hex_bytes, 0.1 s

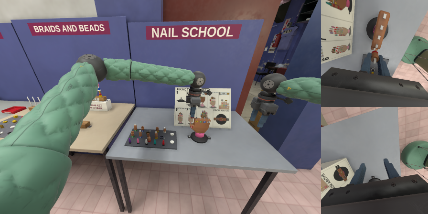R 512 341 519, 0 100 0, -11 0 -99, 53. L 192 345 609, 0 100 0, -8 0 -100, 19. Camera 522, 0 44 90, 100 0 0

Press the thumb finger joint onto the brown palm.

80080080080080080085C801800874800800800FFF
